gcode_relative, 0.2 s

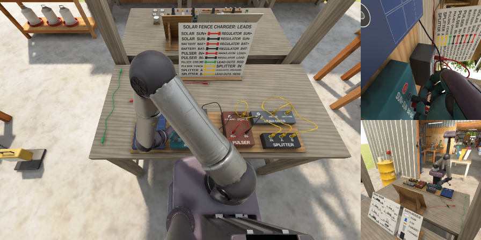R 296 129 924, -13 -78 -61, 99 -14 -3, 1, tips 16 36 107, 18 58 108, 6 45 63, -10 43 56, -22 42 51. Base. Head 0 62. Camera 6 154 1643, 47 0 -88, 0 -100 0

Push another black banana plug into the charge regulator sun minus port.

G91 G1 X0.3 Y-0.3 Z-2.1 A0.0 B0.0 C0.0 S0.0
